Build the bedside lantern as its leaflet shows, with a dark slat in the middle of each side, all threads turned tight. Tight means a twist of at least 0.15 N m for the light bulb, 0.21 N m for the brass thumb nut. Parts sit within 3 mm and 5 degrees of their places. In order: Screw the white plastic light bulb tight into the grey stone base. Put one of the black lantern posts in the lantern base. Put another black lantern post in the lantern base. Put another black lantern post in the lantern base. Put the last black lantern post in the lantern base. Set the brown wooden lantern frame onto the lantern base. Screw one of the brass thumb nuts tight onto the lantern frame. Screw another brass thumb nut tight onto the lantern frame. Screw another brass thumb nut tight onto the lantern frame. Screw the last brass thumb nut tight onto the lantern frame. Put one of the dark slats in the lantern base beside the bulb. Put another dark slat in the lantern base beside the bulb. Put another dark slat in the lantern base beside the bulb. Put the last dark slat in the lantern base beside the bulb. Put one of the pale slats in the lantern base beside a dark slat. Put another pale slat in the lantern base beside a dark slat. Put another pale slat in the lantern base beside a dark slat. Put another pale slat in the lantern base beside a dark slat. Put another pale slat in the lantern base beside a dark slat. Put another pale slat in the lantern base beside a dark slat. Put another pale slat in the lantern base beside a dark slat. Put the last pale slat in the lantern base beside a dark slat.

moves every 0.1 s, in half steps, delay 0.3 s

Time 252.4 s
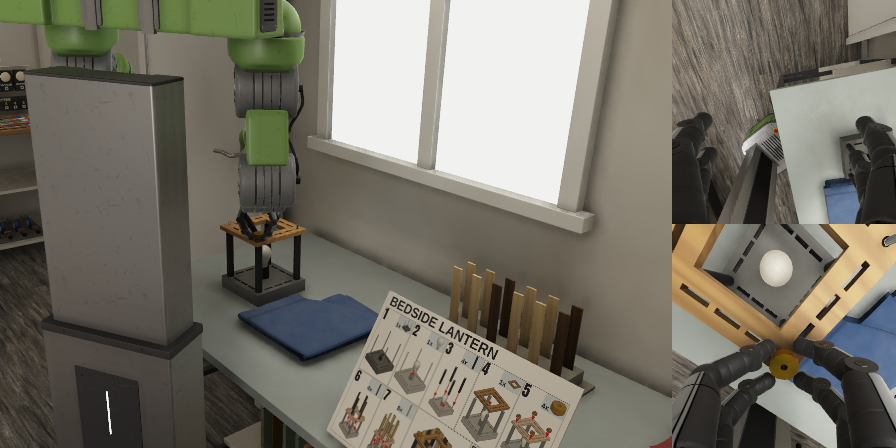C520 R451651660500600500600500498013t518487646i518515647m482516646r482484646e462598584 L353617699501600500587500549126t518574647i518426647m482426647r482574647e366582628

R502500499501496502500i500495500m500495500r500505500
R502500496500496500500t500499500i500495500m500501500r500505500
R500498497500496500500t500502499i500498499m500498499r500502499
R500498497500496500500t500505498i500494497m500493497r500506497
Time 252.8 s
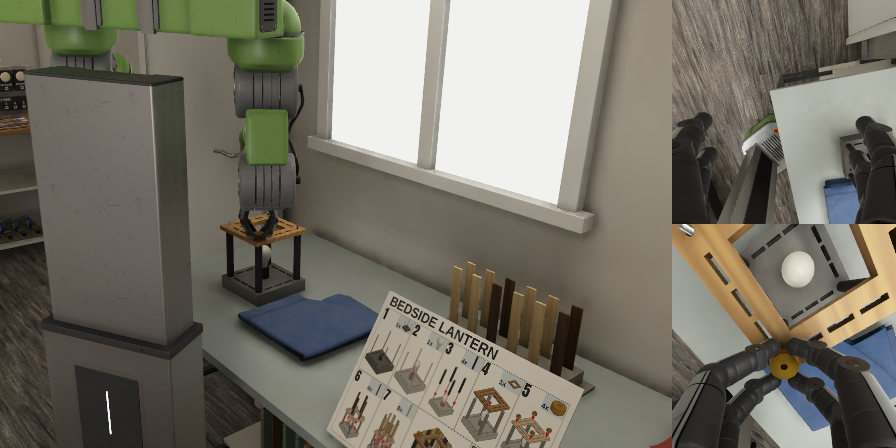C520 R451651660500600500598500520005t519489647i518510647m482511647r482490647e462597584 L353617699501600500587500549126t518574647i518426647m482426647r482574647e366582628

R500498497500504500500t500506498i500493496m500492497r500507496
R500498497500542500500t500506498i500492496m500491497r500508496
R500498497500582500500i500492496m500493497
R502498499500600500500t500504498i500491496m500492497r500508497
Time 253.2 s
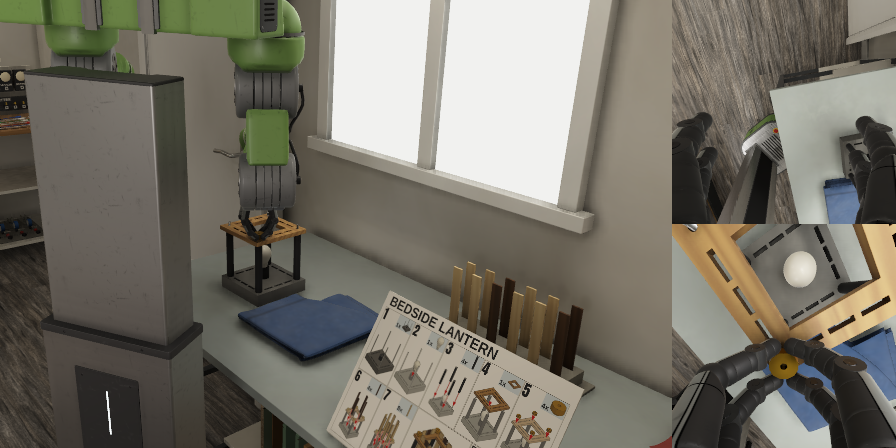C520 R451651660500600500597500523001t519491646i518508647m482508646r482492646e462597584 L353617699501600500587500549126t518574647i518426647m482426647r482574647e366582628

R500498497500604500500t500506498i500490496m500490496r500509496
R500498497502602499500t500507497i500489495m500489495r500511495
R502498499502602499500
R502498499500604500500i500489495
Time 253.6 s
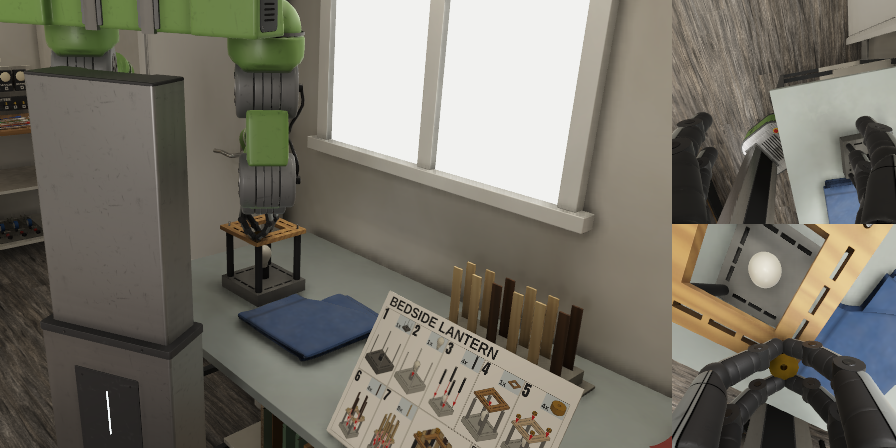C520 R451651660500600499593500464000t519493645i518505645m482506645r482494645e462599584 L353617699501600500587500549126t518574647i518426647m482426647r482574647e366582628

R502498499501604502500m500491496
R503498497500604500500
R503496497500604500500
R502496499500604500500
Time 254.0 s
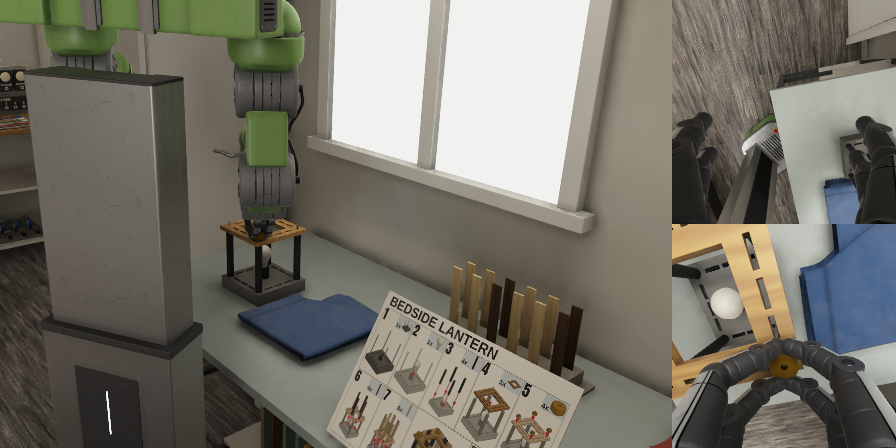C520 R451651660500600500532500405000t519493645i518505645m482504645r482497644e462603585 L353617699501600500587500549126t518574647i518426647m482426647r482574647e366582628

R502496499500604500500t499505498
R502496499500604500500i500491496
R502498499500604500500m500490496
R502496499500604500500r500509496
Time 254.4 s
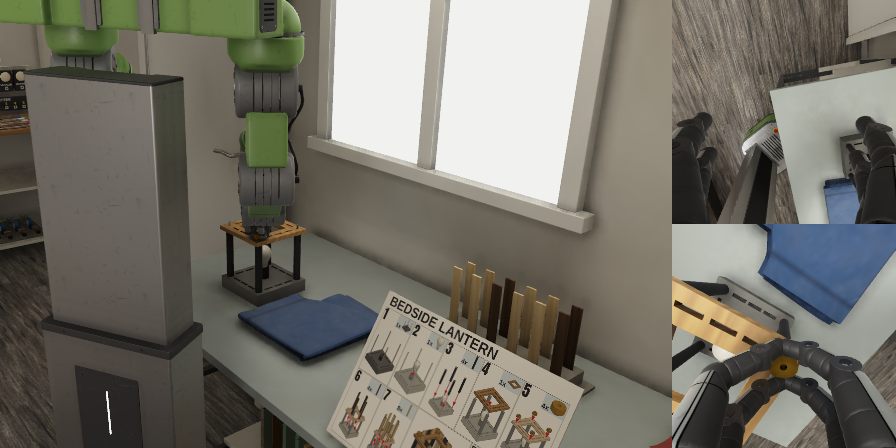C520 R451651660500600500465500406000t519495645i518503645m482504645r482497644e462606585 L353617699501600500587500549126t518574647i518426647m482426647r482574647e366582628

R502496499500604500500
R502498499500604500500
R502498499500604500500
R503498497500604500500t499506497i500490495m500490495
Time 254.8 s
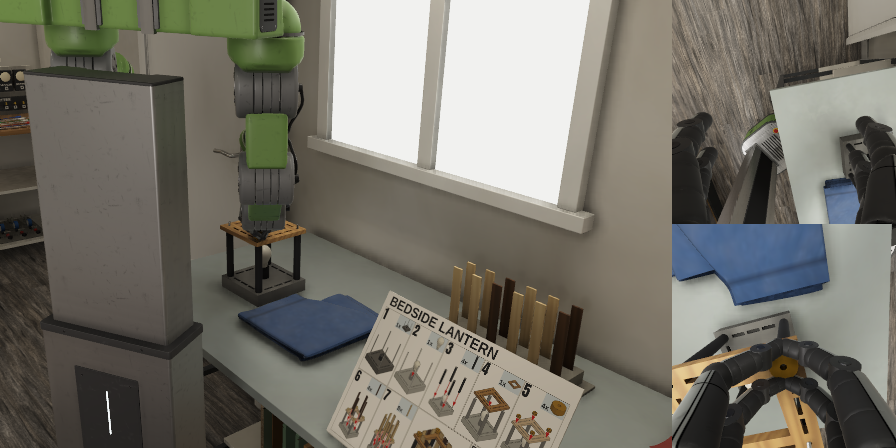C520 R451651660500600500409500459000t519495645i518503645m482504645r482497644e462608586 L353617699501600500587500549126t518574647i518426647m482426647r482574647e366582628

R503498497500604500500
R503498497500604500500
R502498496500604500500
R502498496500602500500
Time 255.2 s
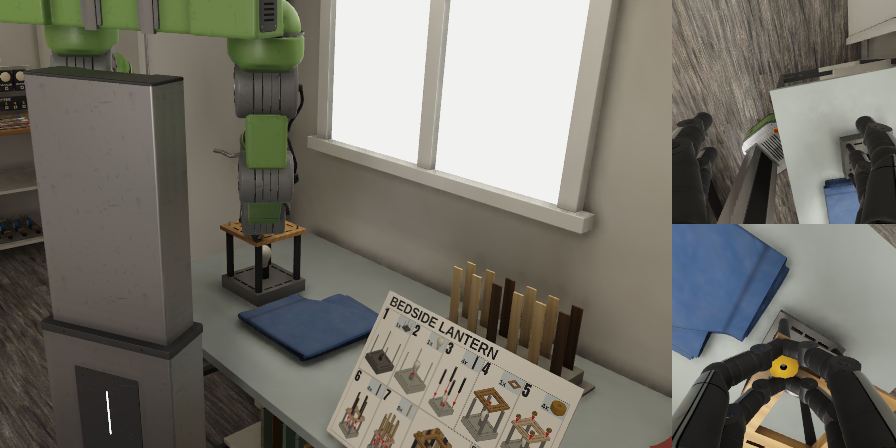C520 R451651660500600500406500535000t519495645i518502645m482504645r482497645e462611587 L353617699501600500587500549126t518574647i518426647m482426647r482574647e366582628

R502498496500604500500
R502498496500604500500
R500498497500604500500
R500498497500604500500
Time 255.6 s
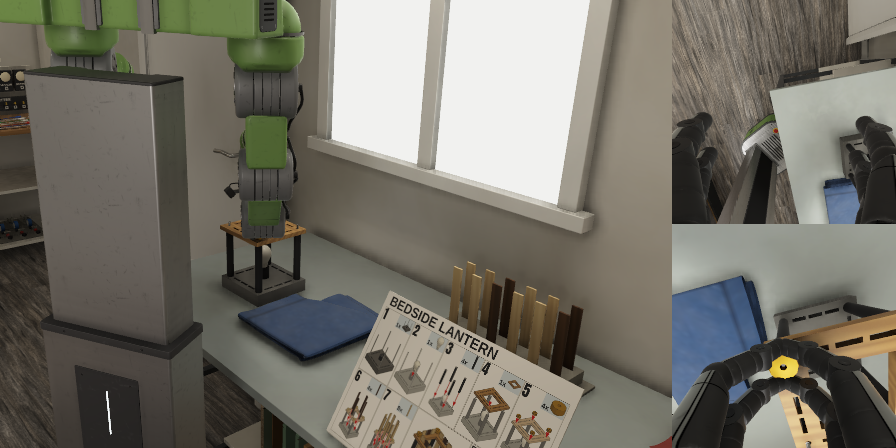C520 R451651660500600500467500594000t519495645i518502645m482504645r482497645e462614588 L353617699501600500587500549126t518574647i518426647m482426647r482574647e366582628

R502498496501604502500
R500498497501604502500
R500498497500596500500
R500498497500560500500
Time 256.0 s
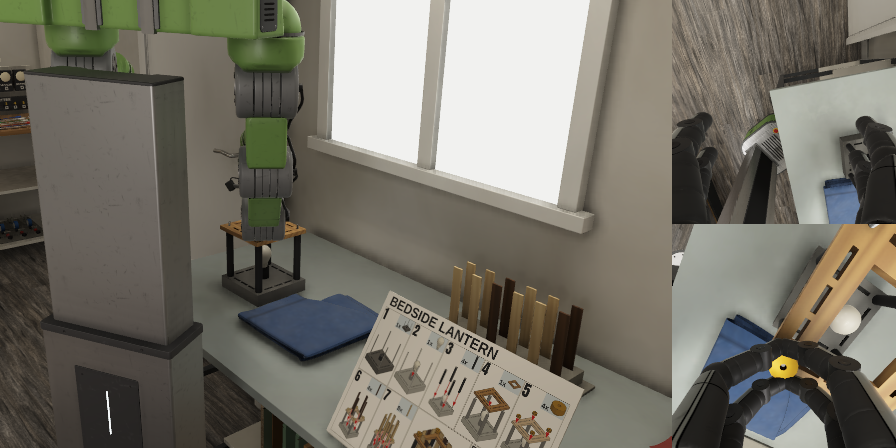C520 R451651660500600500534500594000t519495645i518502645m482504645r482497645e462615589 L353617699501600500587500549126t518574647i518426647m482426647r482574647e366582628

R500498497
Rt500503499i500495498m500494498r500505498
hold
hold
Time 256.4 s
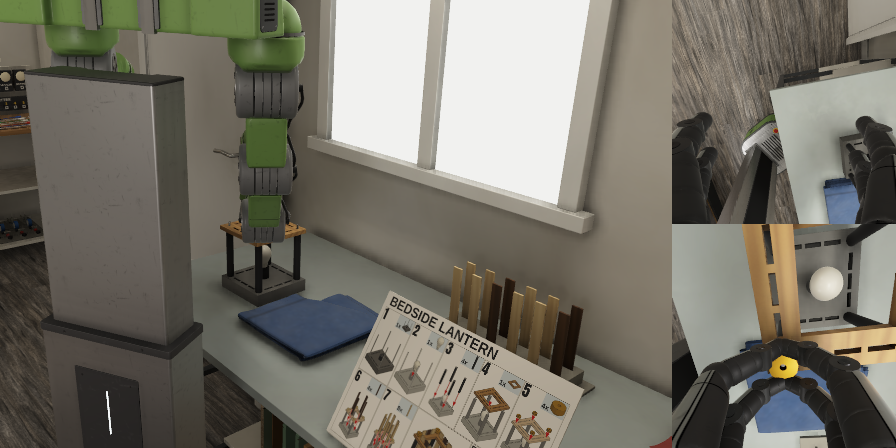C520 R451651660500600500579500561000t519495645i518502645m482504645r482497645e462617589 L353617699501600500587500549126t518574647i518426647m482426647r482574647e366582628

R500498497500498500500t499500500i500500499m500498499r500501499
Rt499493501i500508500m500507500r500492501
R500498497500502500500t499488501i500514501m500513501r500486501
R500498497500504500500t500488501i500515501m500514501r500486501
R500496497500500500500i500513501m500511501r500487501
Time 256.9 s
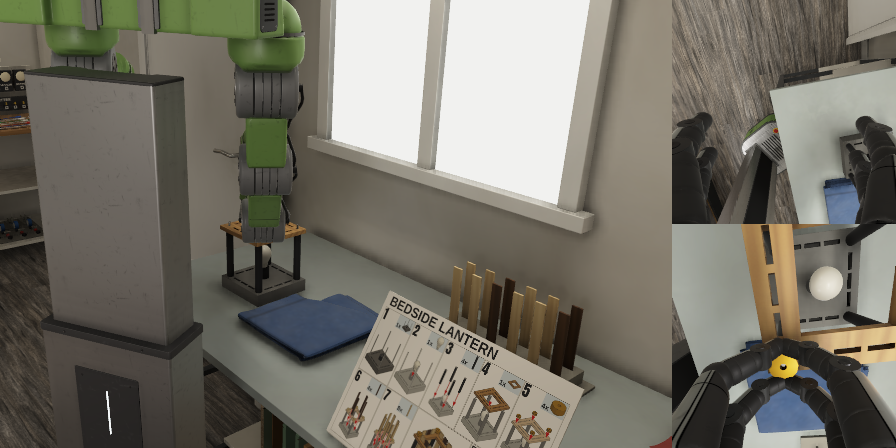C520 R451651660500600500579500562000t519493646i518504645m482505645r482495645e462617589 L353617699501600500587500549126t518574647i518426647m482426647r482574647e366582628

R502496496500488500500i500505501m500504501r500495501
R502498496500450500500
R503498497501412502500i500499500m500499500r500501500
R503498497500394500500
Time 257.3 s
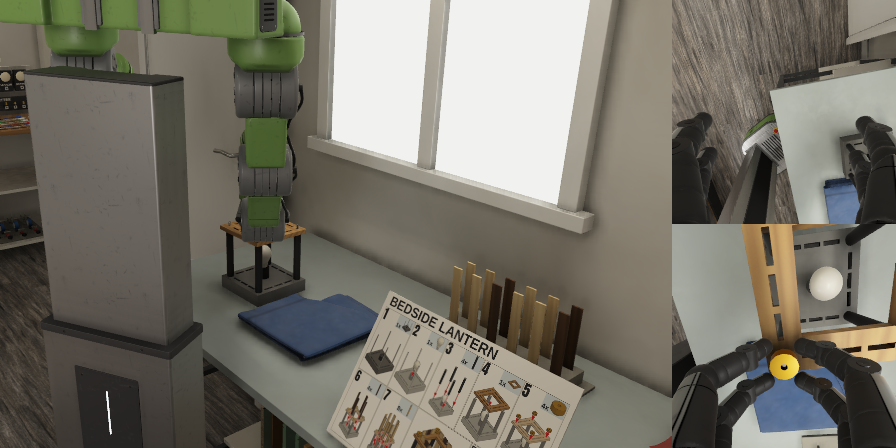C520 R451651660500600500578500562021t519482647i518519646m482519646r482481646e462616589 L353617699501600500587500549126t518574647i518426647m482426647r482574647e366582628

R502498499500392500500r500501500
R500500497500392500500r500501500
R500498497500392500500
R500498497500390500500
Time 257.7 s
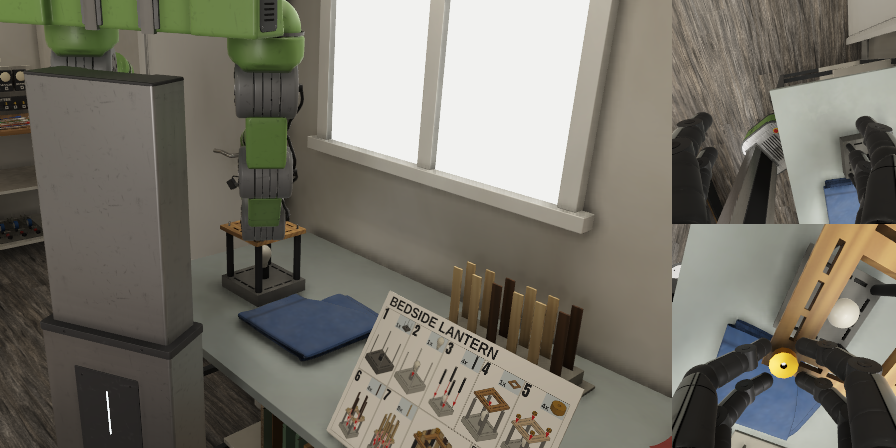C520 R451651660500600500525500597021t519482647i518518647m482518647r482481646e462615589 L353617699501600500587500549126t518574647i518426647m482426647r482574647e366582628

R502498496500390500500
R503498497500392500500
R502500499500392500500
R500500497500392500500
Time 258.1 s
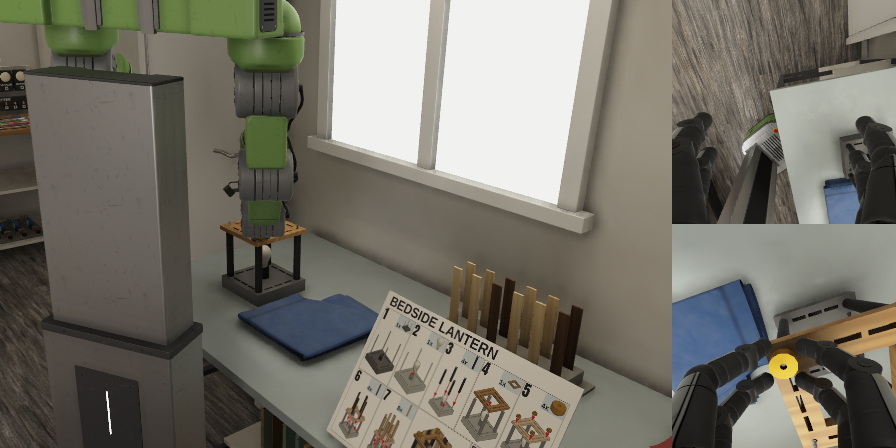C520 R451651660500600500438500578021t519482647i518518646m482518647r482482646e462613588 L353617699501600500587500549126t518574647i518426647m482426647r482574647e366582628

R500498497500392500500
R502498496500392500500
R503498497501392502500
R503500497500392500500
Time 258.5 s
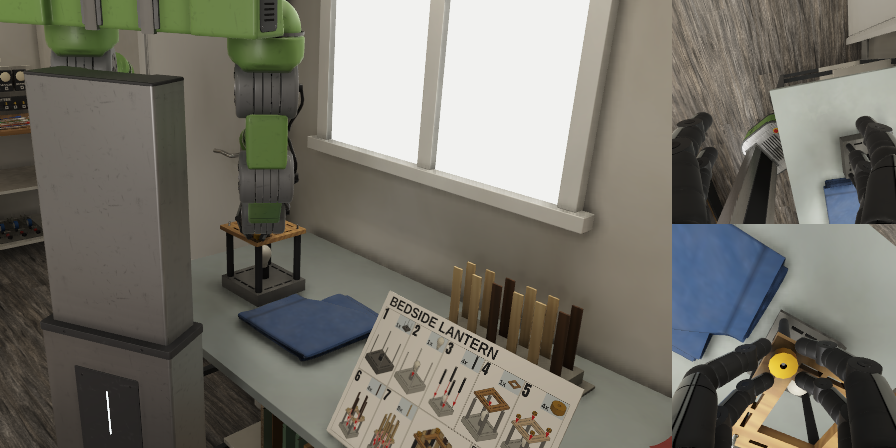C520 R451651660500600500402500518021t519482647i518518646m482518647r482482646e462611587 L353617699501600500587500549126t518574647i518426647m482426647r482574647e366582628

R502498499500390500500
R500498497500390500500
R500498497500392500500
R500500497500392500500
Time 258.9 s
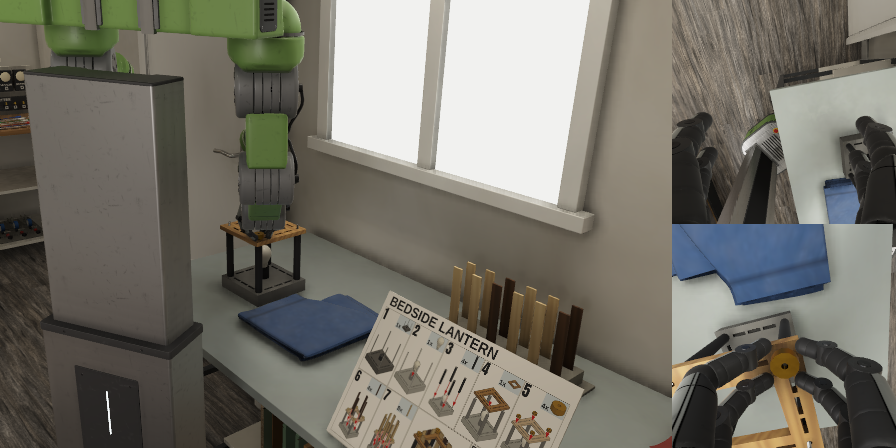C520 R451651660500600500419500441021t519482647i518518646m482518647r482482646e462608586 L353617699501600500587500549126t518574647i518426647m482426647r482574647e366582628

R500498497501392502500
R502498496501392502500
R503498497502390499500
R502500496502390499500
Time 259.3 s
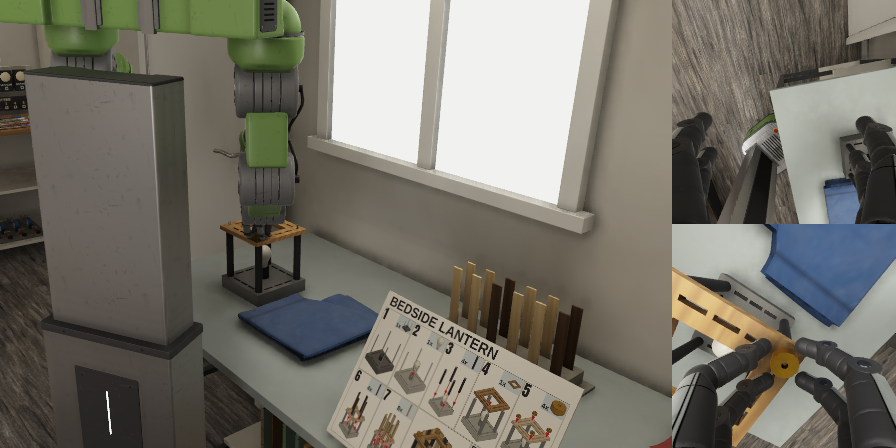C520 R451651660500600499489499401021t519482647i518518646m482518647r482482646e462605586 L353617699501600500587500549126t518574647i518426647m482426647r482574647e366582628

R500498497500392500500
R500498497500392500500
R502498499501392502500t500503500i500498500m500497500r500502500
R502500499500390500500t500505500i500495500m500495500r500505500
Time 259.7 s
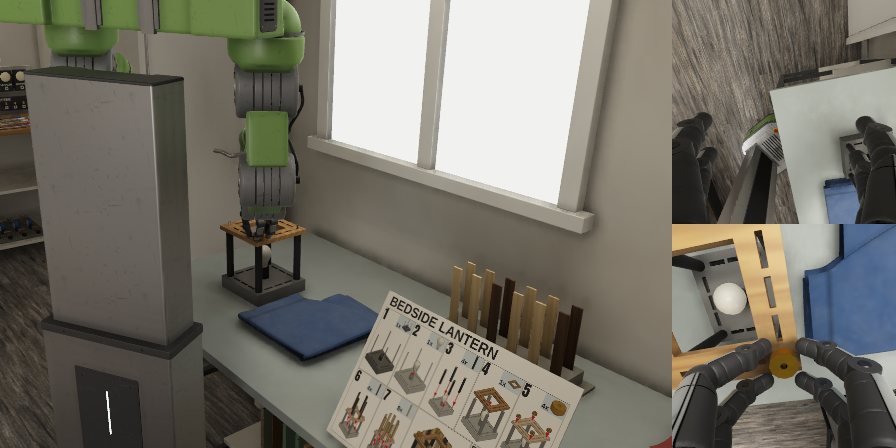C520 R451651660500600500565500424021t519482647i518518646m482518647r482482646e462602585 L353617699501600500587500549126t518574647i518426647m482426647r482574647e366582628

R503498497500398500500m500495500
R502498496500434500500t500505500i500495500m500495500r500505500
R502500496500474500500t500505500i500495500m500495500r500505500
R500500497500492500500t500505500i500495500m500495500r500505500
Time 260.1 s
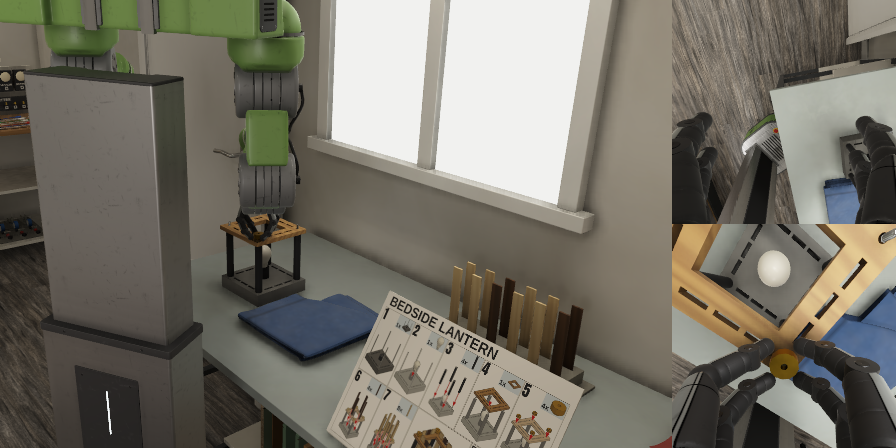C520 R451651660500600500600500495015t519485647i518516647m482515647r482484647e462599584 L353617699501600500587500549126t518574647i518426647m482426647r482574647e366582628

Rt500505500i500495500m500495500r500505500
R502498499501496502500t500505500i500495500m500494500r500505500
Rt500505500i500495500r500505500
R500498497500496500500t500502499i500497499m500496498r500503499
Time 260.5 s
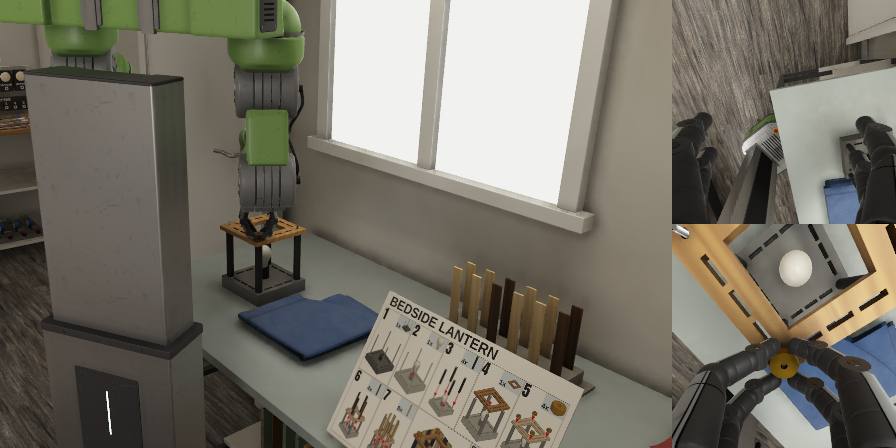C520 R451651660500600500599500517003t519491647i518510647m482510647r482491647e462598584 L353617699501600500587500549126t518574647i518426647m482426647r482574647e366582628

R500500497500502500500t500504497i500493496m500491495r500508496
R500500497500540500500t499505497i500491495m500490495r500510495
R502498499500582500500
R502498499500600500500t500506497i500490495m500490495r500510495
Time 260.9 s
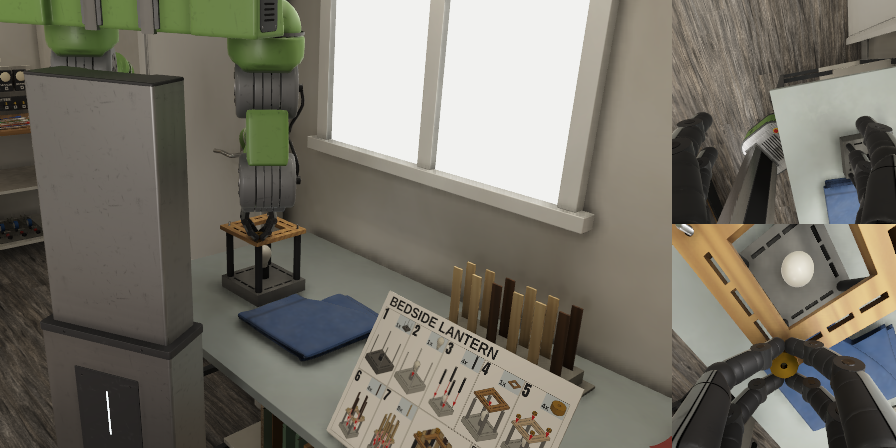C520 R451651660500600500598500518000t519494646i518508647m482507647r482492647e462598584 L353617699501600500587500549126t518574647i518426647m482426647r482574647e366582628

R500498497500604500500t500507497i500489495m500489495r500511495
R500498497500604500500t500508496i500488494m500487494r500512494
R502498499500604500500
R502498499500604500500
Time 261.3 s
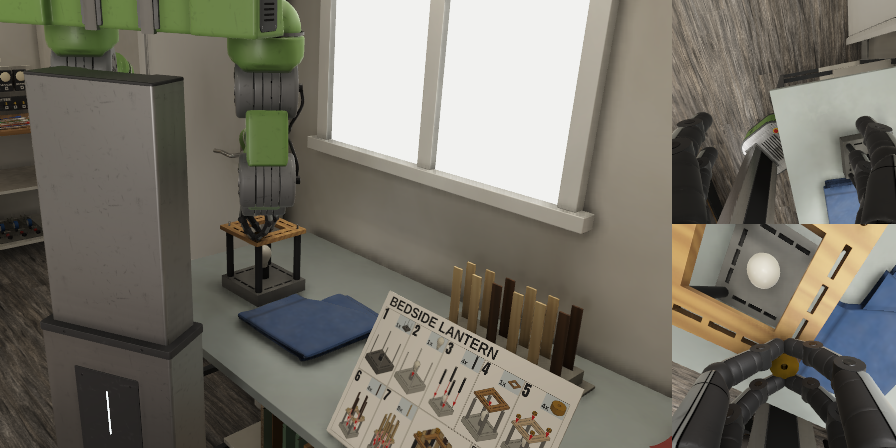C520 R451651660500600500592500461000t519494646i518506646m482506646r482494646e462600585 L353617699501600500587500549126t518574647i518426647m482426647r482574647e366582628

R500496497502604499500
R500496497502602499500
R502496499500604500500
R502496499500604500500
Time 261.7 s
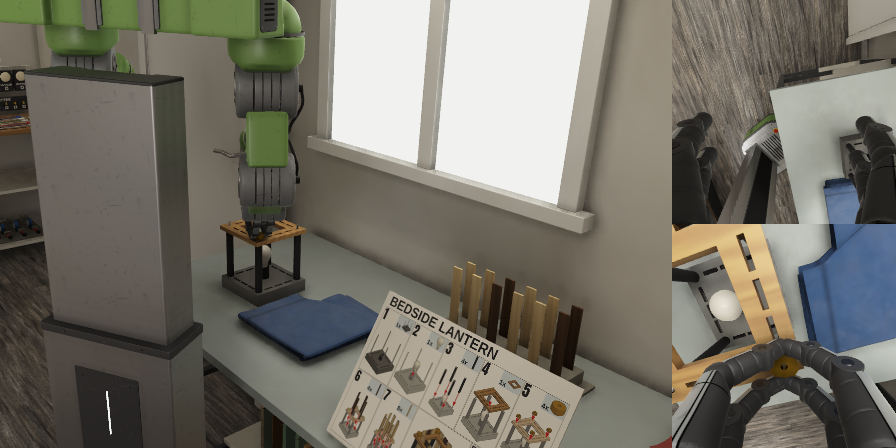C520 R451651660500600500528500404000t519496645i518504645m482504645r482496645e462604585 L353617699501600500587500549126t518574647i518426647m482426647r482574647e366582628

R502496499500604500500
R500496497500604500500
R500496497500604500500
R502496499500604500500
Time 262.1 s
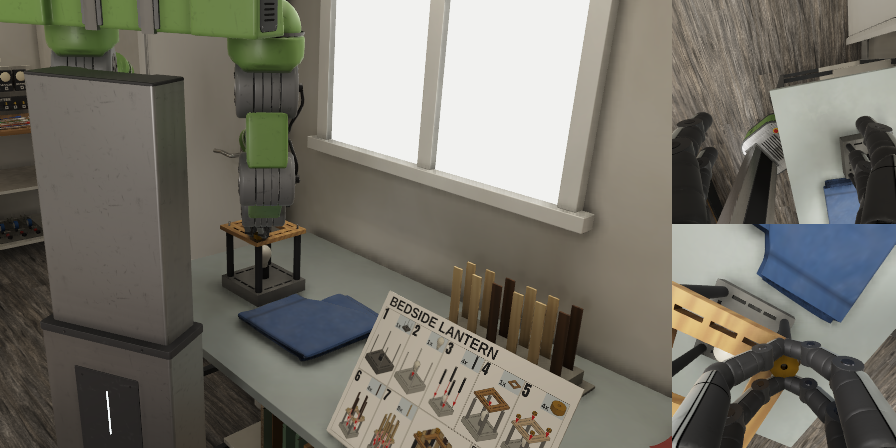C520 R451651660500600500453500412000t519497645i518504645m482504645r482496645e462607586 L353617699501600500587500549126t518574647i518426647m482426647r482574647e366582628

R502496499500604500500
R500496497500604500500
R500496497500604500500
R502498499500604500500
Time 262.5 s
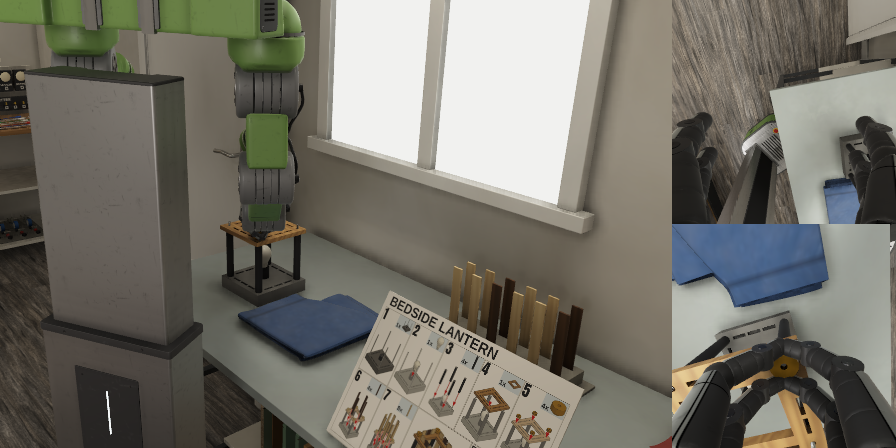C520 R451651660500600500408500462000t519497645i518504645m482504645r482496645e462609586 L353617699501600500587500549126t518574647i518426647m482426647r482574647e366582628

R502496496500604500500
R502496496500604500500
R500498497500602500500
R500496497500604500500
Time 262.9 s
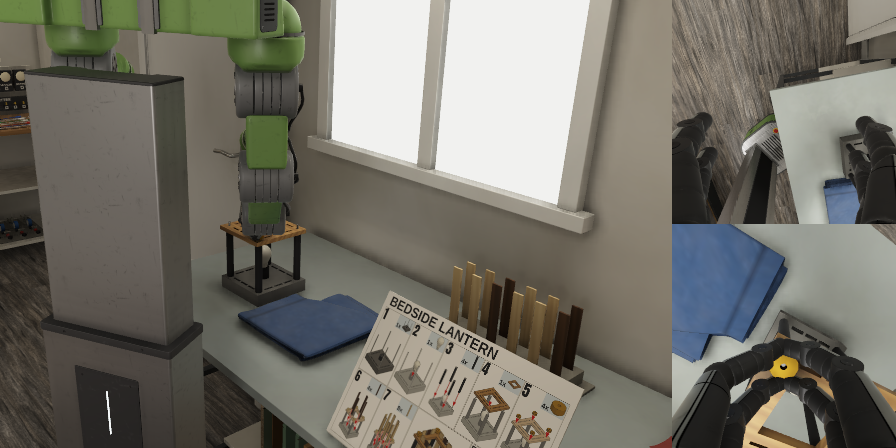C520 R451651660500600500408500538000t519497645i518504645m482503645r482496645e462612587 L353617699501600500587500549126t518574647i518426647m482426647r482574647e366582628

R502496496500604500500
R500498497501604502500
R500498497500604500500
R500496497500602500500
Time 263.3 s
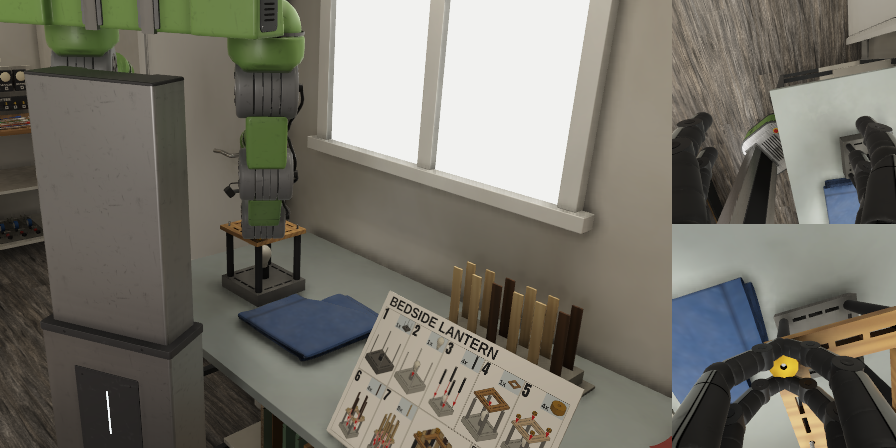C520 R451651660500600500461500592000t519497645i518504645m482503645r482496645e462614588 L353617699501600500587500549126t518574647i518426647m482426647r482574647e366582628

R500496497500602500500
R500496497500604500500
R500498497500598500500
R500496497503560500500
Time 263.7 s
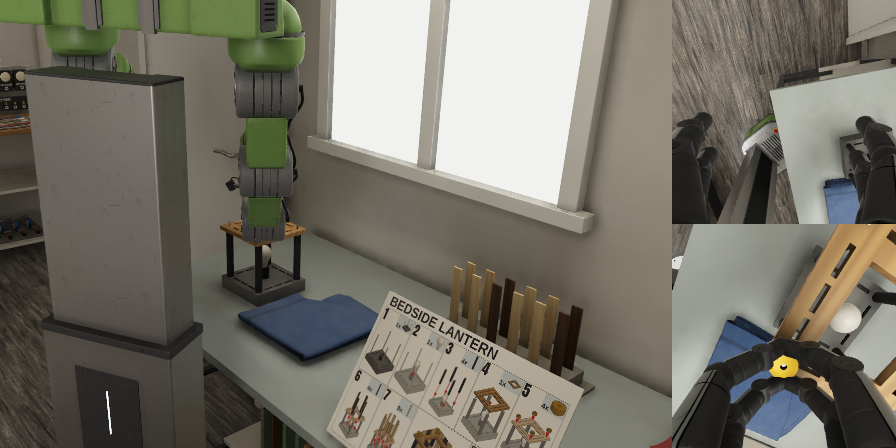C520 R451651660500600500537500593000t519497645i518503645m482503645r482496645e462616589 L353617699501600500587500549126t518574647i518426647m482426647r482574647e366582628

R500496497501520502500
R500498497500504500500t499505498i500493497m500492496r500507496
Ri500492496m500491496r500509496
Rt499506498i500491496
